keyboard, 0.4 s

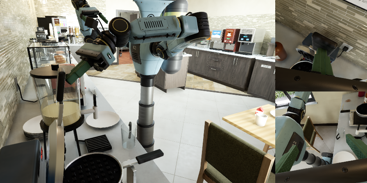R -235 -18 1096, 66 55 -51, -67 13 -73, 110. L -177 135 440, -57 56 -60, -72 0 69, 0. Camera 607, 1 36 93, 100 -2 0

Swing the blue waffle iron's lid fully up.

L> a12 r3 s5
